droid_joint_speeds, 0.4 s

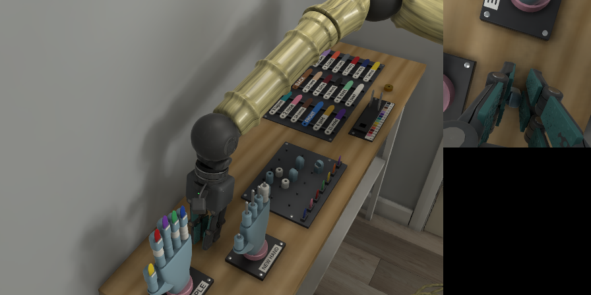R joints 104 -11 75 85 -71 -61 -12, 563 430 26, -6 22 -97, 97 22 -1, 17. Torso joints 499. Camera 107 793 791, 55 -50 -67, -70 -72 -3

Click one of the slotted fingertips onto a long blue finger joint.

[0.01, 0.01, 0.04, 0.00, 0.00, -0.04, 0.00, 1.00, 0.002]
